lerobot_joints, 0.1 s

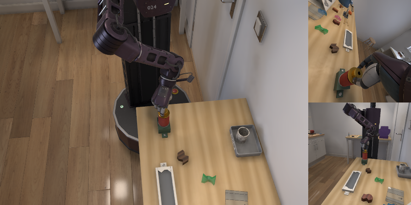R joints 97 20 -130 111 58 -81 145, 472 -103 125, -1 1 -100, 71 -71 -1, 11, tips 11 23 104, 15 57 105, 5 36 55, -8 34 50, -18 33 45. Torso joints 734. Base. Camera 1114 -356 1146, -55 18 -81, 33 94 -1
{"j1.pos": 97.5, "j2.pos": 20.4, "j3.pos": -130.0, "j4.pos": 110.7, "j5.pos": 57.8, "j6.pos": -81.3, "j7.pos": 145.4, "grip.pos": 14, "thumb_x.pos": 11.3, "thumb_y.pos": 23.0, "thumb_z.pos": 103.7, "index_x.pos": 14.8, "index_y.pos": 57.2, "index_z.pos": 105.2, "middle_x.pos": 5.3, "middle_y.pos": 36.5, "middle_z.pos": 54.9, "ring_x.pos": -7.9, "ring_y.pos": 33.6, "ring_z.pos": 49.6, "little_x.pos": -17.6, "little_y.pos": 33.1, "little_z.pos": 45.1, "t1.pos": 733.9, "forward.pos": 0.0, "left.pos": 0.0, "turn_left.pos": 0.0}

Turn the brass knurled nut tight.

{"j1.pos": 100.5, "j2.pos": 10.6, "j3.pos": -134.4, "j4.pos": 98.1, "j5.pos": 82.1, "j6.pos": -81.8, "j7.pos": 162.2, "grip.pos": 0, "thumb_x.pos": 16.8, "thumb_y.pos": 41.3, "thumb_z.pos": 97.6, "index_x.pos": 15.8, "index_y.pos": 36.2, "index_z.pos": 98.2, "middle_x.pos": 5.3, "middle_y.pos": 37.5, "middle_z.pos": 52.9, "ring_x.pos": -7.9, "ring_y.pos": 34.5, "ring_z.pos": 47.6, "little_x.pos": -17.6, "little_y.pos": 34.1, "little_z.pos": 43.1, "t1.pos": 732.2, "forward.pos": 0.0, "left.pos": 0.1, "turn_left.pos": 0.0}
